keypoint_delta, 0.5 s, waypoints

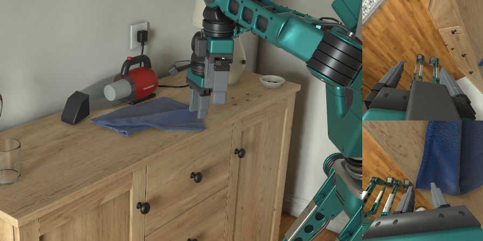R 78 639 1678, -3 100 5, -45 -6 89, 42. L 91 420 1233, 0 100 0, -12 0 99, 94. Camera 696, 2 37 93, 100 -4 0

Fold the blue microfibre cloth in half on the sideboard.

R506504500502499499502500499 L499499500
